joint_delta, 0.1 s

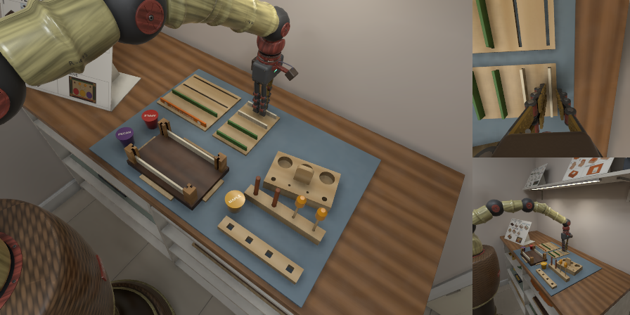R joints -18 60 15 44 0 60 -96, 801 248 39, 0 -1 -100, 91 41 0, 21. Torso joints 312. Base. Camera 358 -326 695, 32 52 -79, 87 -49 3

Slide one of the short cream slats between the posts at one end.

R500500500500500499500479 B500500500
